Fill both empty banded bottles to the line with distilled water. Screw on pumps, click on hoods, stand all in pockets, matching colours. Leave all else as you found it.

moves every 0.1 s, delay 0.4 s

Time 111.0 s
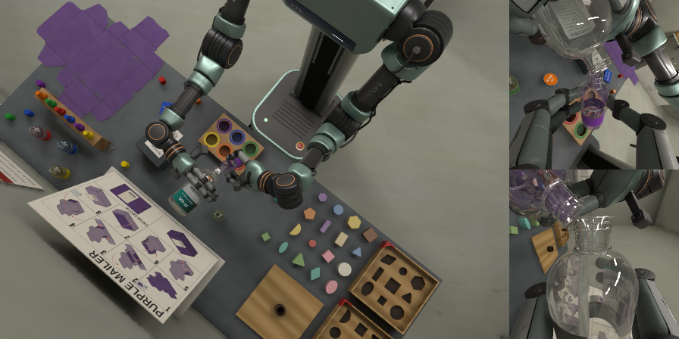C581 R473753270566500425504400504011t500482643i512510643m488509642e479747381 L485763294433563539497445584030t500523644i512476646m488476646e570759329

hold
hold
hold
R501498502500501501500
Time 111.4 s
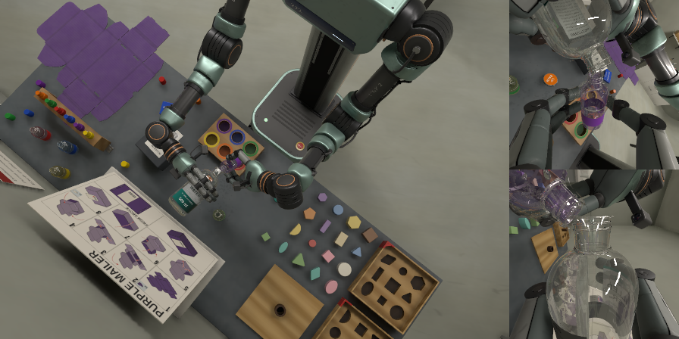C581 R473753270566500425504400504011t500482643i512510643m488509642e479747381 L485763294433563539497445584030t500523644i512476646m488476646e570759329

hold
R501498502499500501500
hold
hold
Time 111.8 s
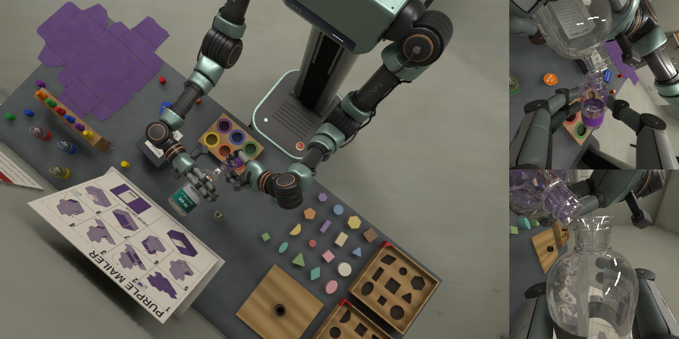C581 R473753270566500425504400504011t500482643i512510643m488509642e479747381 L485763294433563539497445584030t500523644i512476646m488476646e570759329

hold
hold
hold
hold
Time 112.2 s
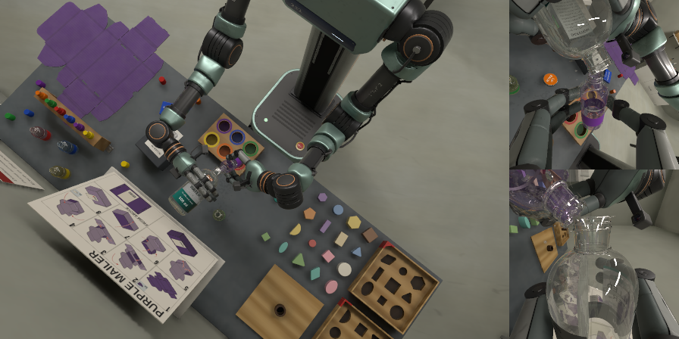C581 R473753271566500425505400504011t500482643i512510643m488509642e479747381 L485763294433563539497445584030t500523644i512476646m488476646e570759329

hold
hold
hold
hold
